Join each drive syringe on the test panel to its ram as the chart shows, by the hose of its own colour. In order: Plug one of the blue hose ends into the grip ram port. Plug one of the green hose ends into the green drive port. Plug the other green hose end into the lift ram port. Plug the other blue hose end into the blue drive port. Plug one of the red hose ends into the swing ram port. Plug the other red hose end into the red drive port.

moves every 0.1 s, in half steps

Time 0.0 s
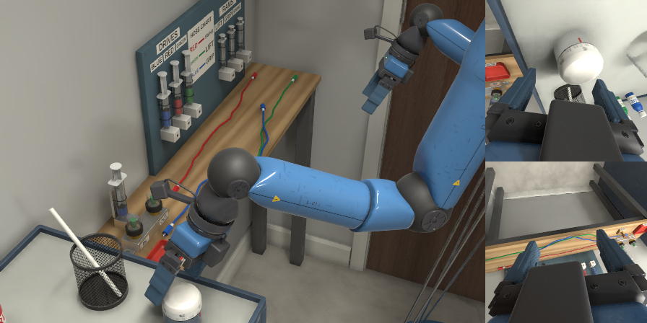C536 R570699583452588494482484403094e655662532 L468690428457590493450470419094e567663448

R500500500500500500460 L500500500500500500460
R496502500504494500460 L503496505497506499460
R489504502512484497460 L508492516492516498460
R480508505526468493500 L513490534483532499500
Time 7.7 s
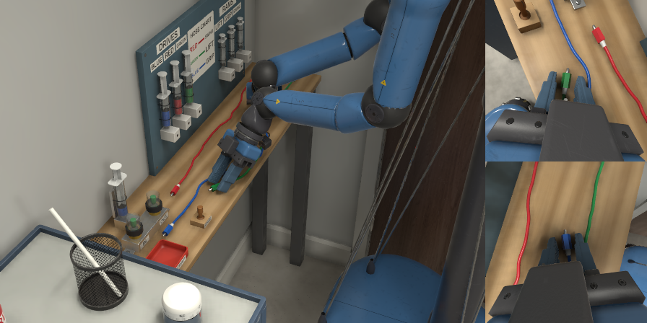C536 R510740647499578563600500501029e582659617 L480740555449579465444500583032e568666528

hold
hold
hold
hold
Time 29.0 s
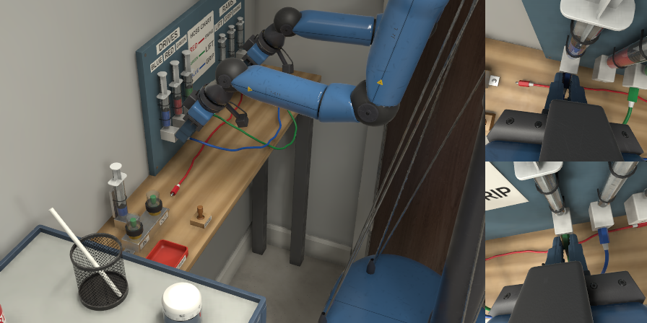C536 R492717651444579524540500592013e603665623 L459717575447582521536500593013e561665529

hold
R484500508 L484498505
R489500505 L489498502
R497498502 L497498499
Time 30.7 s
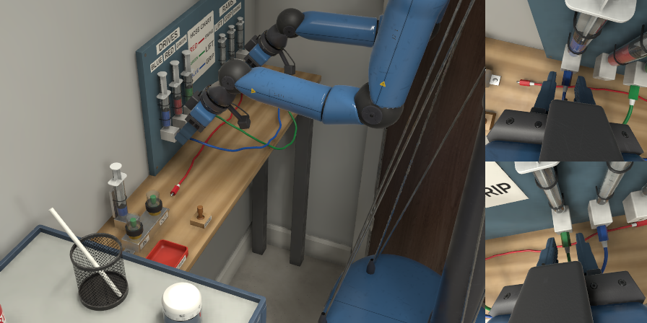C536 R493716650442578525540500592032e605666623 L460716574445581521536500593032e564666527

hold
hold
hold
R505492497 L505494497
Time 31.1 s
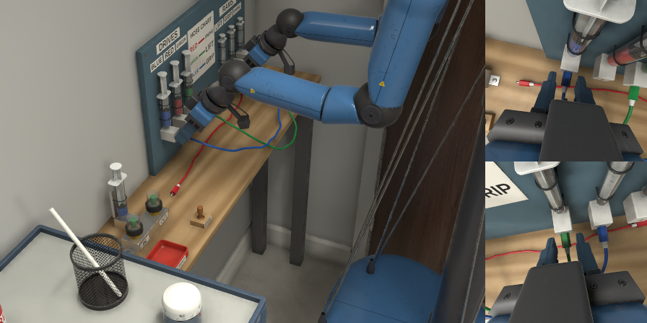C536 R493717651443578525540500592032e605666623 L460716575445581521536500593032e564666527

R513484494500500500468 L509488495
R526472501498500501500 L516478492
R540466516496502505500 L519466486500502500468
R546476552487502510500 L506458480502520503500
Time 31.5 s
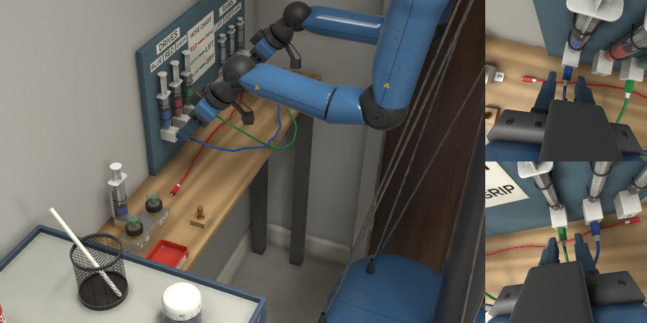C536 R498711651441577524541502591021e611666622 L463712573445581521536500593032e567666526

R547492589482502516500 L489454474504540507500
R538498608478502518500 L476462472506552510500
R526500613476502519500 L470482474508552509500
R512502612476502519500 L477524481504538507500
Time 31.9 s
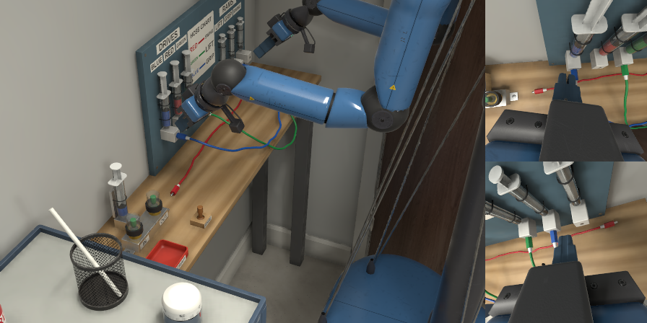C536 R506710670433573514540520589000e614666623 L460704568450577540562499578002e565666524

R501510609477502521500 L488562491502520503500
R493538581480502517500 L496580498501510502500
R490566548484502512500 L502580499
R480576510491502508500 L504572500500504500500
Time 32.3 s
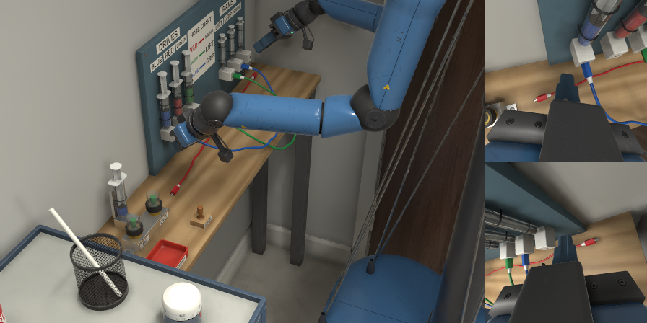C536 R505718691423564502537541583000e605665634 L457720566455575549574500568000e562666524

R473572483496500505500 L503562501500504500500
R475552475498500501500 L499544498
R481528481 L501528497
R488512488 L502512499
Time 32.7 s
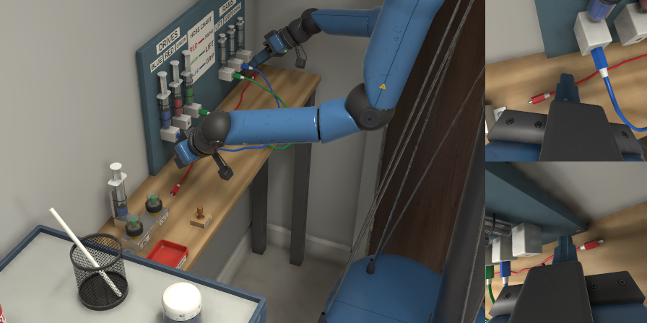C536 R501729688422562501536544582000e601663637 L457730566456575550575499566000e559665524

hold
hold
hold
R490516503 L485518507500502500500
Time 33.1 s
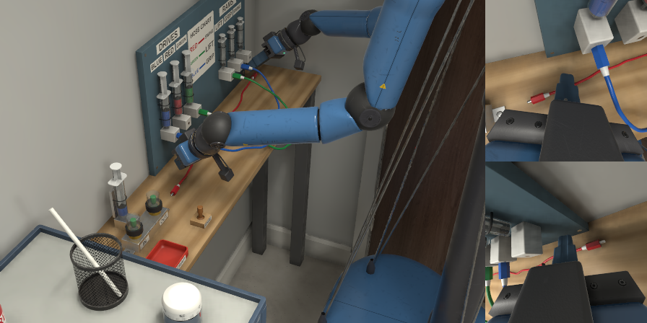C536 R500730688422563501536544582000e600663637 L457731566456575550575500566000e559665524

R479532508 L474536511
R483538506 L479538508
R494532501 L492532502
R505520497 L505518497
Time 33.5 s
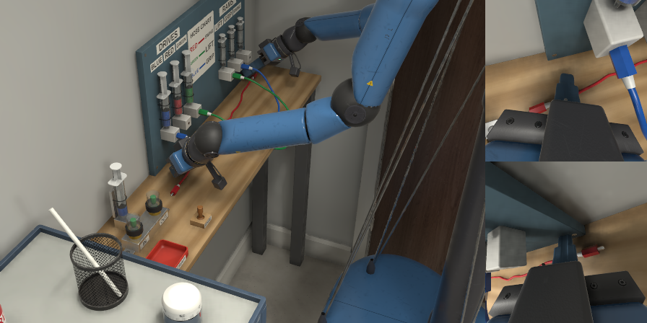C536 R497736689422563501536544582000e596661641 L454738568457575551575499566000e552664526

R500502500500500500510 L503494501
R498498501500500500505
R500500500
hold
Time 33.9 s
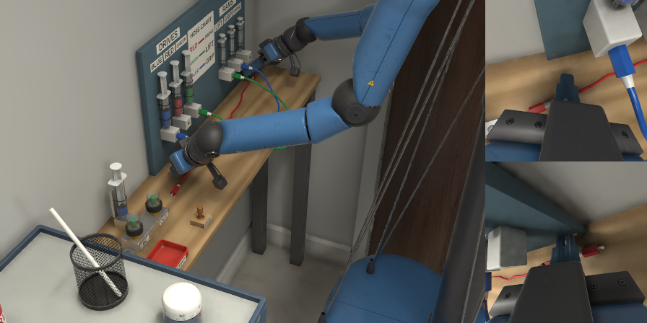C536 R497736689422562501536544582002e595661642 L454738568456575550575500566000e552664526

hold
R503506498 L501504497
R505512497 L502508496
R509508495 L507506496
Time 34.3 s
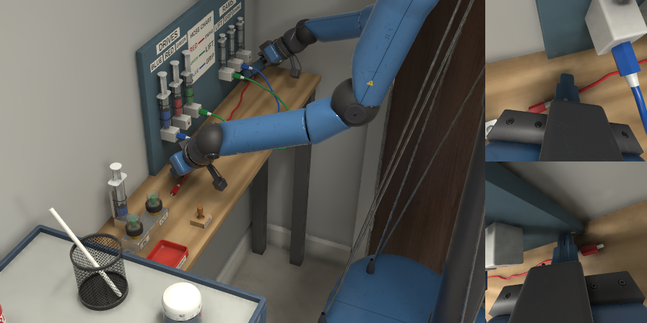C536 R497738688422563501536544582000e595661642 L454739567456575550575499566000e552664526

R513504494 L513504494
R529502487 L523502491
R544500480 L531500486
R551498476 L536500483
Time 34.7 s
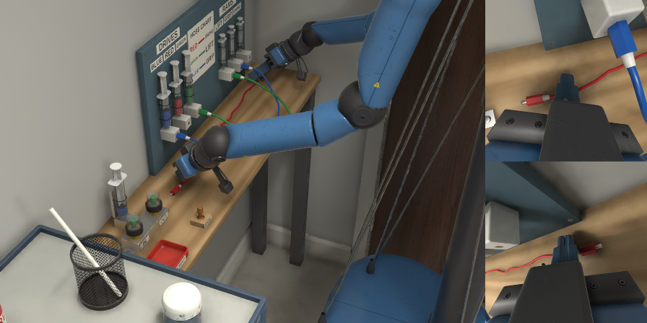C536 R503739686422563501536544582000e601663637 L458740565456575550575500566000e557665525

R552498478 L537498484
R550500479 L536498485
R548500478 L533500485
R548500478 L533502485
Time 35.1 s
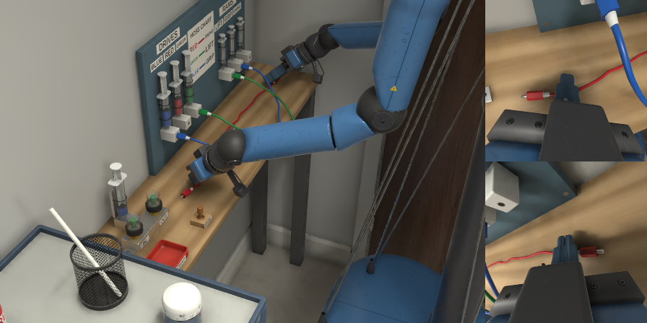C536 R515738681422563501536544582000e610666629 L466739562456575550575500566000e566666523

R549500477 L534502486
R550500479 L536500485
R546500479 L533498485
R526494489 L516492492
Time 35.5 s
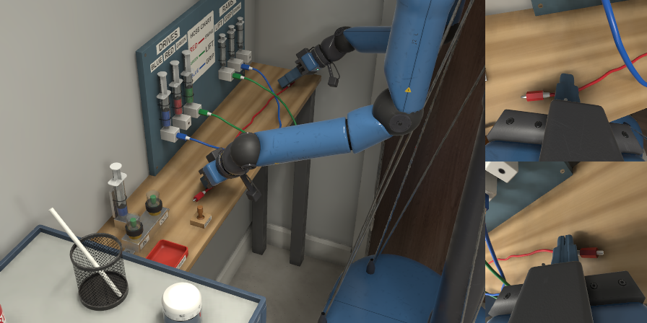C536 R525738676422563501536544582000e618667621 L474739559456575550575500566000e574667522

R502488499 L497484502500498500532
R489478505 L486474504500486500500
R485470507499502498532 L484468500500474500500
R490474506500518493500 L488474496500460500500
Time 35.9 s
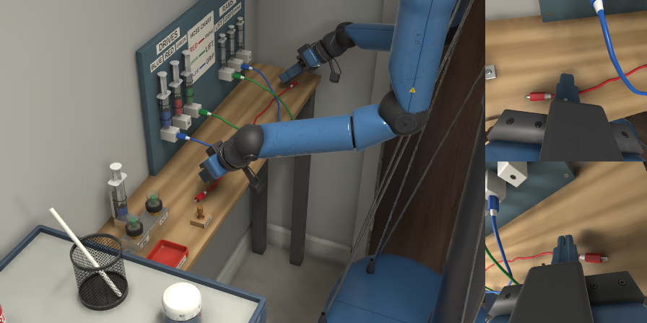C536 R524734677422563502537544582000e619667620 L472734559451575546568500573000e576667522

R499482505502534487500 L492484491501448497500
R503484505502542487500 L497488488501444497500
R503484505502544487500 L497488488502442499500
R503486505501542486500 L497490488502444499500
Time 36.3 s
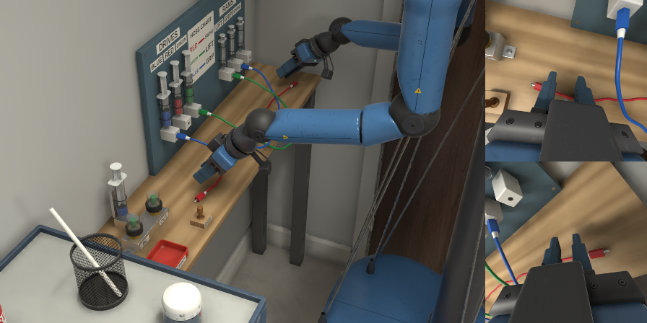C536 R524731678431569521560539570021e624666616 L471732557440576526539499592032e581666520

R504488507501542486500 L495492489502442499500
R506490506501544486500 L494492487500440500500
R508490505502548485500 L498492485499438498500
R509490504501552483500 L501494483501432497500
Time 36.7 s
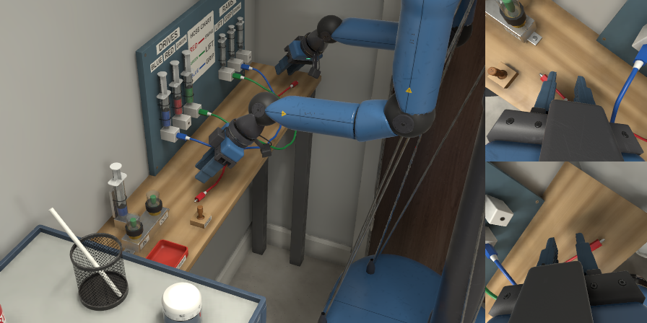C536 R526728679452576543585529543032e624666618 L470730553435576494490499599032e577667521

R512490504500556481500 L504496484501426497500
R512492504502558480500 L504498484501424497500
R511494503502558480500 L505500485501424497500
R512496500502558480500 L508502486502424496500
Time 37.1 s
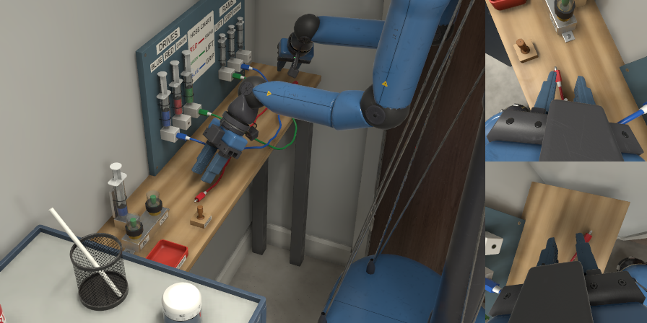C536 R528726679485580558599515504032e612666622 L471729550449577462438498579032e565666528

R512496497500556481500 L510502489502426496500
R512496497500552481500 L512502488501428497500
R511496495500544484500 L511500491501434497500
R507498496500530488500 L509498495501452497500
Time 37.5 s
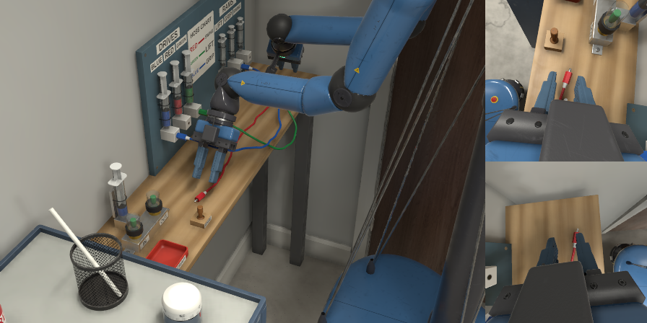C536 R531725679519579558594503466032e596664626 L474729548477578442407499536032e551662538

R505498497500518493500 L505498497501472497500
L503500498500488500500
R502500499500502500500
hold
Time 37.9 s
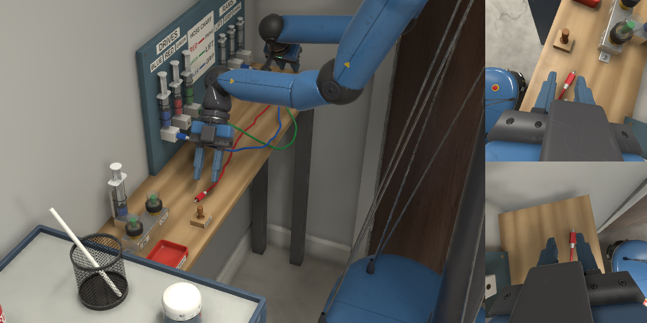C536 R531725678526578557591500458032e592662627 L474729547485578439403500523032e547660541

hold
R501506502498502501500 L497502499500508500500
R504514502498506501500 L493504497500518500500
R509526504500512500500 L490508495500532500500
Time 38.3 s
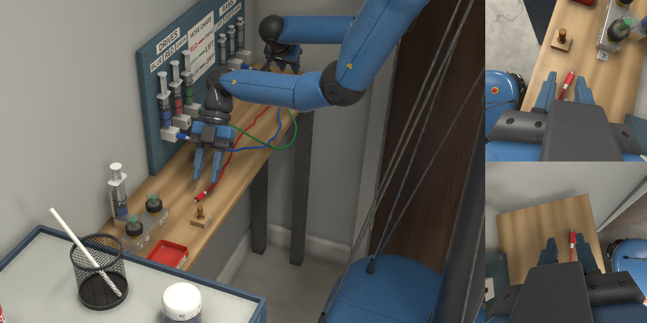C536 R532727679527579556590500456032e591662627 L474730547481578441404500530032e548661540

R513538506500514500500 L489512493500544500500
R514544508500516500500 L489524493500540500500
R513542506500514500500 L491536494500530500500
R507534503500508500500 L495536499500516500500
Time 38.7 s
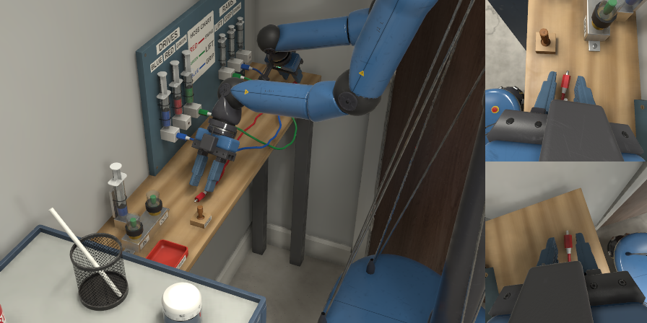C536 R535736680533578553584500446032e586660630 L471735546466578448416500555032e555663535

R501526502 L498528501
R500516500 L500518500
R500508500498500501468 L500510500500500500468
L500504500
